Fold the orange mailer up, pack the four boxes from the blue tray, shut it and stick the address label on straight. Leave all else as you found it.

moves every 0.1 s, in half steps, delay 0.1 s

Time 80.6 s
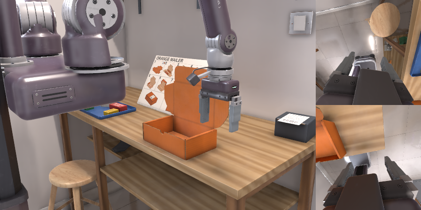C515 R542569439500600500563500422094e516449425 L353584584500600500594500533080e376480538

L498498499
R498498496
hold
hold
hold
B500502497
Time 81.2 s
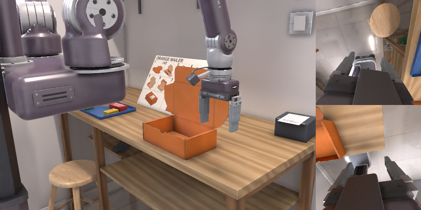C515 R542569439500600500563500422094e516449425 L353584584500600500594500533080e376480538

B499507487
B498515473
B497524459
R497498500 B497532447
B497537437
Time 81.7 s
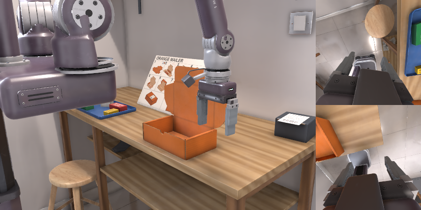C515 R538569434500600500556500417094e512449423 L362583595500600500597500524080e380480546

B497541430
B497544425
B497545423
B497544424
B497542428
